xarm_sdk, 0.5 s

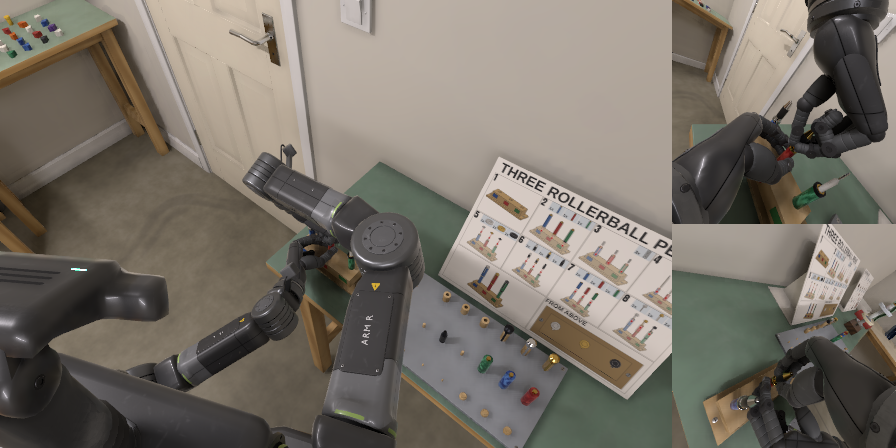R 540 -49 93, 0 0 -100, 16 -99 0, 0, tips 11 38 123, 24 56 125, 6 48 122, -10 42 56, -22 41 51. L 537 -47 57, 73 -61 -32, -64 -77 0, 9, tips 14 -36 124, 23 -59 126, 6 -60 125, -10 -43 56, -22 -42 50. Base. Camera 17 -259 868, 57 21 -79, 29 -96 -5
right.set_servo_cartesian([540.4, -48.7, 93.1, -180.0, 0.3, 9.1])
right.set_gripper_position(0)
right.move_thumb(10.7, 38.3, 123.2)
right.move_index(24.1, 56.0, 125.0)
right.move_middle(5.6, 48.5, 122.1)
right.move_ring(-10.1, 42.0, 56.3)
right.move_little(-21.7, 41.3, 51.0)
left.set_servo_cartesian([537.4, -47.4, 56.8, 179.9, -71.5, -40.0])
left.set_gripper_position(76)
left.move_thumb(14.2, -36.2, 123.7)
left.move_index(23.2, -59.3, 125.6)
left.move_middle(5.9, -60.2, 125.0)
left.move_ring(-10.5, -43.1, 55.6)
left.move_little(-22.1, -41.9, 50.5)
base.move(0.0, 0.0, 0.0)

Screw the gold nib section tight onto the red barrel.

right.set_servo_cartesian([541.4, -49.3, 93.2, -180.1, 0.1, 28.5])
right.set_gripper_position(82)
right.move_thumb(9.4, 33.3, 123.2)
right.move_index(23.7, 58.2, 124.6)
right.move_middle(5.4, 59.1, 125.3)
right.move_ring(-9.9, 41.0, 56.2)
right.move_little(-21.7, 40.2, 51.0)
left.set_servo_cartesian([536.8, -46.0, 56.6, 180.2, -71.5, -40.0])
left.set_gripper_position(136)
left.move_thumb(14.3, -32.0, 123.6)
left.move_index(22.6, -63.7, 125.6)
left.move_middle(6.0, -64.2, 125.1)
left.move_ring(-10.7, -43.4, 55.5)
left.move_little(-21.7, -41.9, 50.4)
base.move(0.0, -0.1, 0.0)
